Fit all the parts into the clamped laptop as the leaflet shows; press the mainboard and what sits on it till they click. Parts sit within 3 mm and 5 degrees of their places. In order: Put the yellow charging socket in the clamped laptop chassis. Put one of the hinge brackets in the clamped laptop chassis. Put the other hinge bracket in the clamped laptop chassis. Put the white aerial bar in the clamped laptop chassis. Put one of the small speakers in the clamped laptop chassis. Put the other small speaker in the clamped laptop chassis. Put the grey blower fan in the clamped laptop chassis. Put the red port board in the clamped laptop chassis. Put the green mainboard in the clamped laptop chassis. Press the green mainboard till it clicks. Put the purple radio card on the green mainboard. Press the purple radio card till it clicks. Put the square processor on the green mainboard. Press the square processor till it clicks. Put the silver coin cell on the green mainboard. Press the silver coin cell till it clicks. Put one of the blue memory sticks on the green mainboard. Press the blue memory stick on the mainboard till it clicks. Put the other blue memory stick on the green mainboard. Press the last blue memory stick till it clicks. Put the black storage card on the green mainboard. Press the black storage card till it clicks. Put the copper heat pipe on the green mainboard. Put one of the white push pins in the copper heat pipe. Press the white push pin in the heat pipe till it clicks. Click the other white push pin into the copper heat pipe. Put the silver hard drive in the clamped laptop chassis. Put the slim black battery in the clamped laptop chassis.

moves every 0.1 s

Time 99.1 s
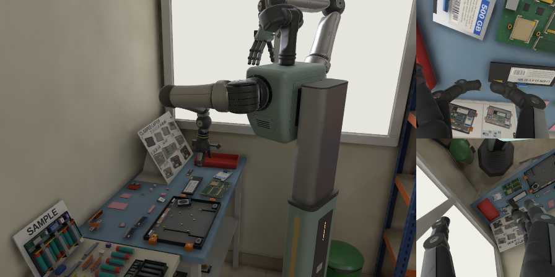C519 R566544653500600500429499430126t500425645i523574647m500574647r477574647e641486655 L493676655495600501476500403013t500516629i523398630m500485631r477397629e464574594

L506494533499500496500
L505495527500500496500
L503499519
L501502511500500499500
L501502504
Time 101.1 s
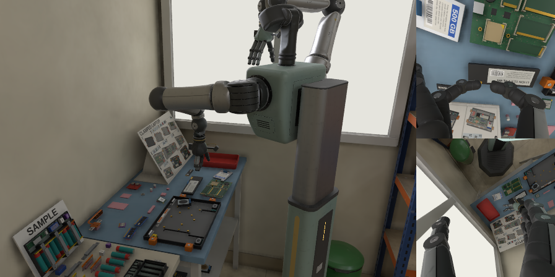C519 R566544653500600500429499430126t500425645i523574647m500574647r477574647e642486655 L491675639500600500476500403013t500516629i523398629m500485631r477397629e456574583

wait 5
L500499500
hold
hold
L501499499
hold
L500498495
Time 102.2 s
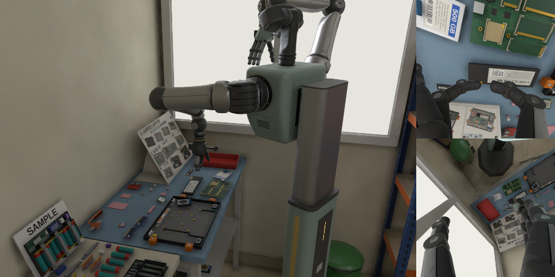C519 R566544653500600500429499430126t500425645i523574647m500574647r477574647e642486655 L491675639500600500476500403013t500516629i523398629m500485631r477397629e456574583

L498496487
L496496478
L495497470
L495498465
L495499462
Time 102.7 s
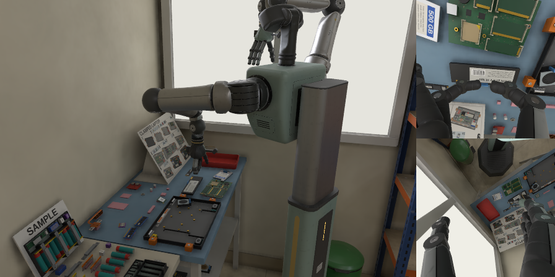C519 R566544653500600500429499430126t500425645i523574647m500574647r477574647e642486655 L488674625500600500476500403013t500516629i523398629m500485631r477397629e451573572

L495499465
L495499470
L496501476e493496480
L498503483500500500500
L499503491
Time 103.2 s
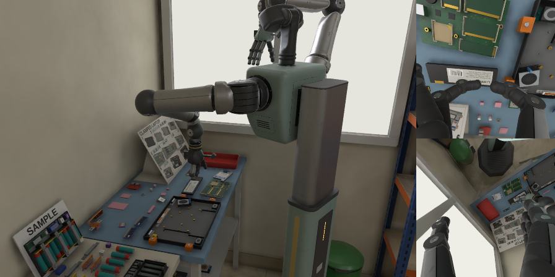C519 R566544653500600500429499430126t500425645i523574647m500574647r477574647e641486655 L486675612500600500476500403013t500516629i523398629m500485631r477397629e446572560

L501502496
hold
hold
hold
L499497491
L497496482
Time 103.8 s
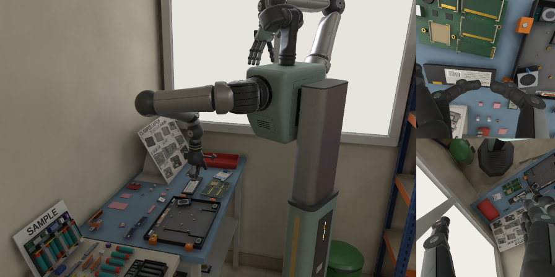C519 R566544653500600500429499430126t500425645i523574647m500574647r477574647e641486655 L486675610500600500476500403013t500516629i523398629m500485631r477397629e446573558

L496497473
L495498467
L494498464
L494498464
L495499467
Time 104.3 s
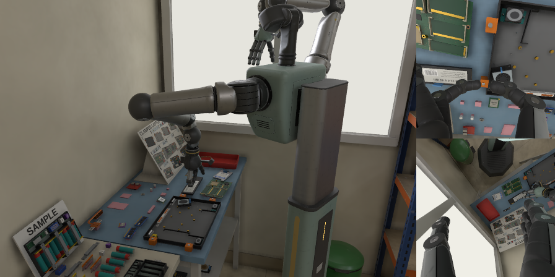C519 R566544653500600500429499430126t500425645i523574647m500574647r477574647e641486655 L483674593500600501476500403013t500516629i523398629m500485631r477397629e444572540

L497500473
L498502480
L499504487
L499503494
L500501498
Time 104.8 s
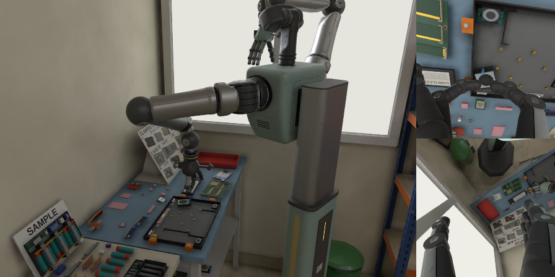C519 R565544653500600500429499430126t500425645i523574647m500574647r477574647e641486655 L482675584500600500476500403013t500516629i523398629m500485631r477397629e445572529

hold
hold
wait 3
L502499501
hold
L501499500
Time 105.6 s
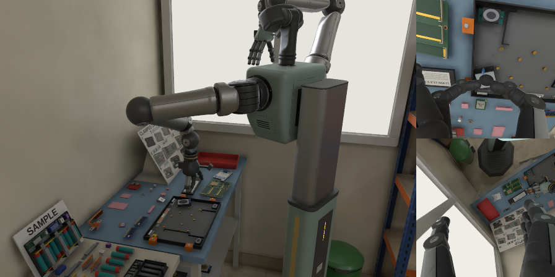C519 R565544653500600500429500430126t500425645i523574647m500574647r477574647e641486655 L482675584500600500476500403013t500516629i523398629m500485631r477397629e445572530

hold
hold
L499506501501497499500
L498513503503492499500e501505494
L497515503506484498500e503506484
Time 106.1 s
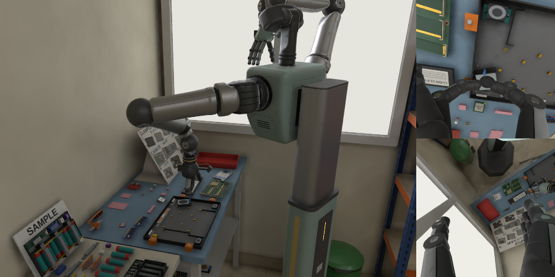C519 R566544653500600500429499430126t500425645i523574647m500574647r477574647e641486655 L481679585501600503485503401013t500516629i523398629m500485631r477397629e445573528

L498513502508479497500e504506474
L498512501507482497500e505506479
L499511501504488498500
L500506501502494499500
hold
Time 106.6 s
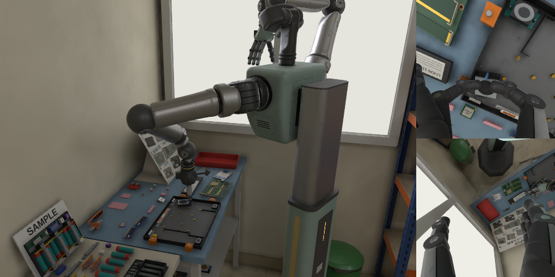C519 R565544653500600500429500430126t500425645i523574647m500574647r477574647e641486655 L480685586503599512509512401013t500516629i523398629m500485631r477397629e447576520

hold
hold
L502508500
L502517500501501500500
L502515499
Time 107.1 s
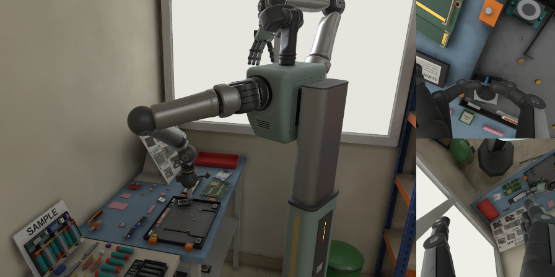C519 R566544653500600500429500430126t500425645i523574647m500574647r477574647e641486655 L480689586503599513508512401013t500516629i523398629m500485631r477397629e447578521

L501508499
L501503500
hold
Lt500502503
hold
Lt500503503
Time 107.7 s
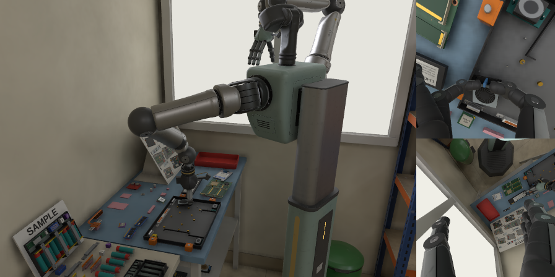C519 R566544653500600500429499430126t500425645i523574647m500574647r477574647e641486656 L481690586503599513508512401012t500515627i523398629m500485631r477397629e447579521

L500503500499499501500
L500504500t500503504
L500504500499499501500t500504504
Lt500504505
L500503499t500505505
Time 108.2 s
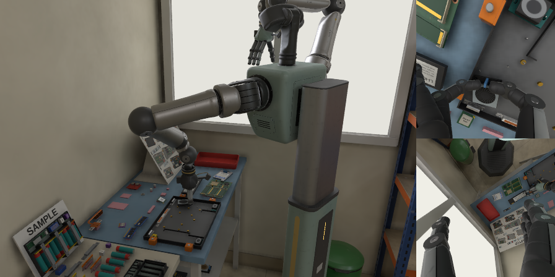C519 R566544653500600500429499430126t500425645i523574647m500574647r477574647e641486656 L480690586501599511509510401012t500515627i523398629m500485631r477397629e447580523

hold
Lt500503504m500502500
L500504499t500498503m500505500
Lt500498502m500505500
Lt500498502m500505500
Lt500499502m500503500
Lt500499502m500500499
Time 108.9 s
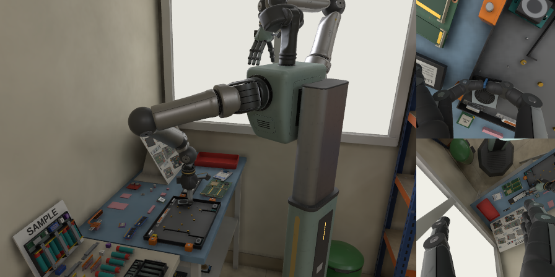C519 R566544653500600500429499430126t500425645i523574647m500574647r477574647e641486656 L480691586501599511509510401003t500510627i523398629m500490631r477397629e447580523

Lt500499502
L500501499t500498502
L500498499t500502502m500504499
L500493499t500499500i500504504m500510495r500505504
L501489499t500496497i500506505m500515491r500506505
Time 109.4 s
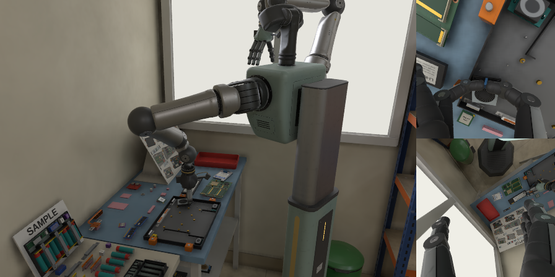C519 R565544653500600500429500430126t500425645i523574647m500574647r477574647e641486655 L480689586502599511509511401000t500509628i523399631m500492630r477400631e447579523

L501484500t500498498i500506505m500507496r500506505
L501482500t500497498i500506505m500505498r500506505
L501488500i500506505r500506505
Li500507505r500507505
Lt500496498r500507504
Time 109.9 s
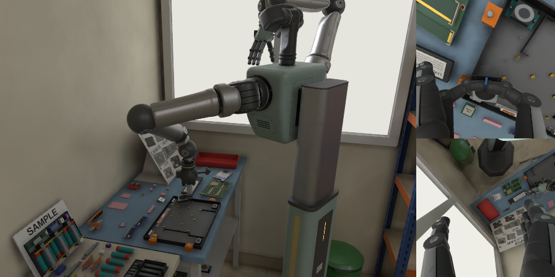C519 R566544653500600500429500430126t500425645i523574647m500574647r477574647e641486655 L480684586502599511509511401000t500510627i523409639m500492630r477409639e447577521

hold
Li500496497r500494496
Li500493495r500491494
Li500493495m500506497r500491493
Li500493495r500494495
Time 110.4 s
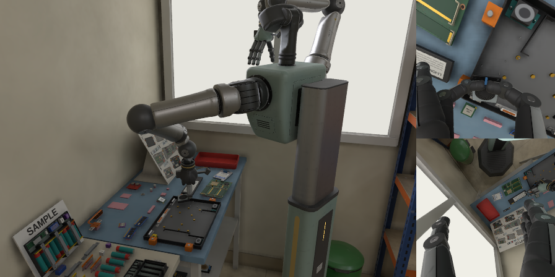C519 R565544653500600500429500430126t500425645i523574647m500574647r477574647e641486655 L480684586502599511509511401000t500509627i523404635m500492630r477404634e447577521

Li500495496r500493494
Li500497497r500494495
Li500497497
hold
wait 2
L503502498500505502500
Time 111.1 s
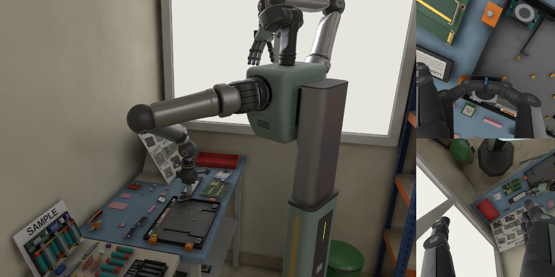C519 R565544653500600500429500430126t500425645i523574647m500574647r477574647e641486655 L480684586502599511509511401000t500509627i523402633m500492630r477397629e447577521

L506504496500510504500
L507506495500516508500e498503510
L506507496500521510500
L503508498500518509500
L502508499499513506500
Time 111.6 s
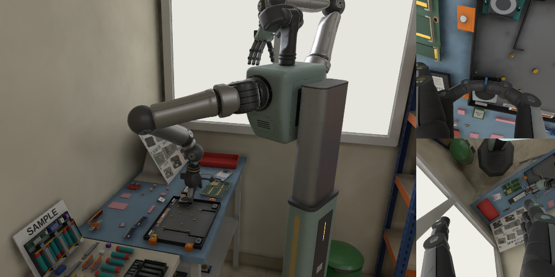C519 R566544653500600500429499430126t500425645i523574647m500574647r477574647e641486655 L482688584492599511480510403000t500509627i523402633m500492630r477397629e446579525

L501505499
L501501500500502501500
hold
hold
L502500500
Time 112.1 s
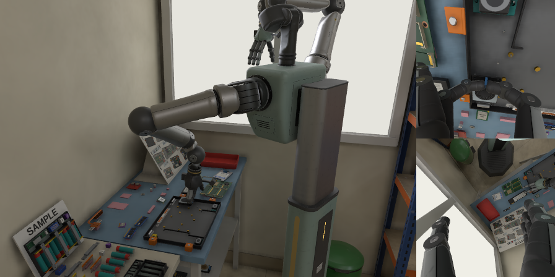C519 R565544653500600500429500430126t500425645i523574647m500574647r477574647e641486655 L482689584490599511474508404000t500509627i523402633m500492630r477397629e446580527

L502501501500499501500
L501502501
L501503501
L501504500
L501504500
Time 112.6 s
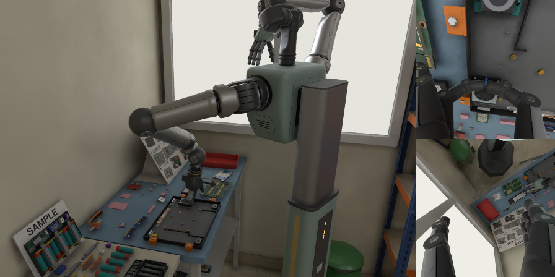C519 R565544653500600500429499430126t500425645i523574647m500574647r477574647e641486655 L483691585489599511474508404000t500509627i523402633m500492630r477397629e447581528

hold
hold
hold
Lt500498499i500498498m500503499
Lt500499500i500499500m500501500
Lt500501500m500499500
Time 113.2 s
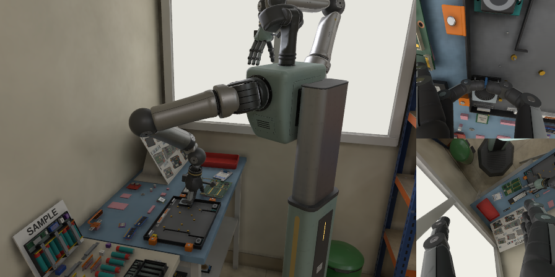C519 R565544653500600500429499430126t500425645i523574647m500574647r477574647e641486655 L483691585489599511474508404000t500510628i523402633m500492631r477397629e447582528

Li500499499
Lt500502500i500501501m500499500
Li500502502m500499500
Lt500503499i500501501m500497499
Li500499499
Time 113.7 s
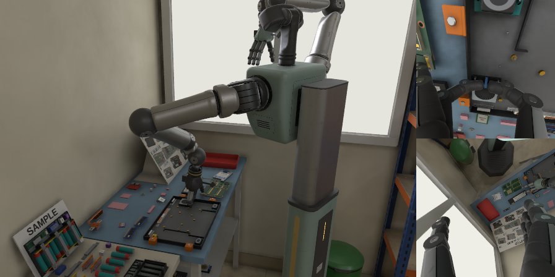C519 R565544653500600500429499430126t500425645i523574647m500574647r477574647e641486655 L483691585489599511474508404005t500512627i523403634m500489630r477397629e447582528

Lt500502500i500497498m500498500
Lt500501501i500496497
L501499499i500496496
L501497499t500501501i500497497m500499500
L501493499i500497497
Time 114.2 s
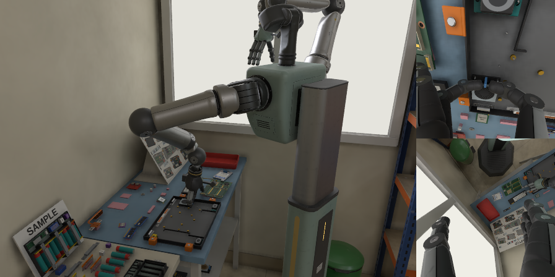C519 R565544653500600500429500430126t500425645i523574647m500574647r477574647e641486655 L483691585489599511474508404009t500514628i523401633m500487630r477397629e447582528

L500490500
L501491500
L501495499
hold
hold
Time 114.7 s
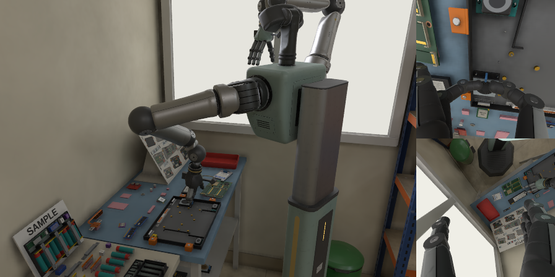C519 R565544653500600500429499430126t500425645i523574647m500574647r477574647e641486655 L482688585489599511474508404009t500514628i523401632m500487630r477397629e446580528

L493497503t500502500m500498500
L484496506500500499500t500506500m500495500
L474496509500499498500t500508500m500492500
L467497511499498497500e498488496
L459498513499497497500e498488499
